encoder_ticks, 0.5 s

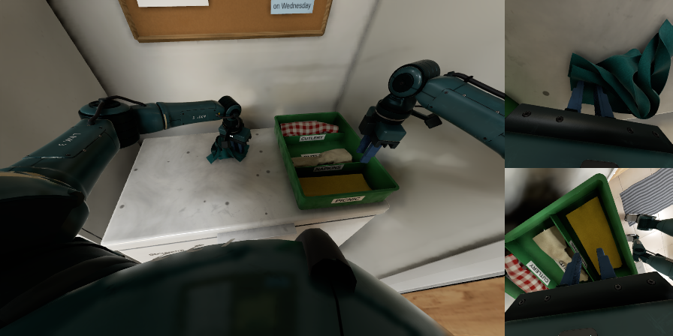R joints 83 31 -79 78 82 -97 -54, 547 -170 156, 0 -1 -100, -98 -18 0, 30. L joints 76 36 -92 69 -103 66 -154, 594 243 16, 19 -2 -98, 17 99 1, 20. Torso joints 435. Base. Camera 103 24 510, 62 20 -75, 31 -95 0
2996,2395,1153,2931,2984,949,1431,30,2910,2458,998,2836,881,2802,298,20,435,0,0,2048

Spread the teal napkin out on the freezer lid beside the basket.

2996,2394,1153,2928,2984,948,1430,30,2905,2465,987,2907,892,2824,248,20,435,0,0,2048
